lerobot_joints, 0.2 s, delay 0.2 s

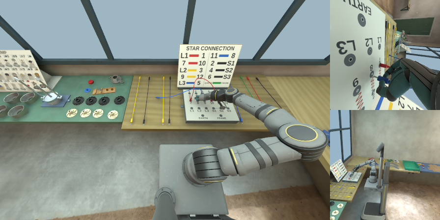R joints 87 61 70 111 0 36 -146, 495 -77 72, 69 8 -72, -12 99 0, 3, tips 15 27 91, 16 46 92, 5 38 52. Torso joints 525. Base. Head 0 57. Camera 9 158 664, 54 0 -84, 0 -100 0
{"j1.pos": 86.8, "j2.pos": 60.6, "j3.pos": 70.1, "j4.pos": 110.9, "j5.pos": -0.3, "j6.pos": 35.8, "j7.pos": -146.4, "grip.pos": 4, "thumb_x.pos": 15.4, "thumb_y.pos": 26.9, "thumb_z.pos": 90.8, "index_x.pos": 15.5, "index_y.pos": 46.4, "index_z.pos": 91.6, "middle_x.pos": 5.4, "middle_y.pos": 38.3, "middle_z.pos": 52.2, "t1.pos": 525.0, "forward.pos": 0.0, "left.pos": 0.0, "turn_left.pos": 0.0, "pan.pos": -0.1, "tilt.pos": 57.3}

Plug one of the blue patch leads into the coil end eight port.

{"j1.pos": 86.0, "j2.pos": 61.1, "j3.pos": 69.6, "j4.pos": 111.7, "j5.pos": -0.6, "j6.pos": 34.2, "j7.pos": -146.4, "grip.pos": 0, "thumb_x.pos": 16.5, "thumb_y.pos": 32.6, "thumb_z.pos": 89.0, "index_x.pos": 16.5, "index_y.pos": 40.3, "index_z.pos": 87.6, "middle_x.pos": 5.4, "middle_y.pos": 38.3, "middle_z.pos": 52.5, "t1.pos": 525.0, "forward.pos": 0.0, "left.pos": 0.0, "turn_left.pos": 0.0, "pan.pos": -0.2, "tilt.pos": 57.2}
